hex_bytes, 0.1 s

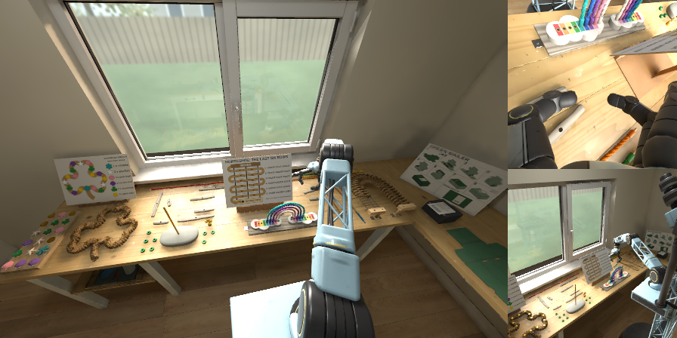R 350 813 782, -46 74 -49, -87 -29 39, 49, tips 0 -37 160, 30 125 156, 0 35 162, -30 125 157. Base. Camera 906, 0 65 76, 100 0 0

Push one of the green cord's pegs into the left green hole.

7018167868FE71464CAC2800800800800800800800800800800800800800800800
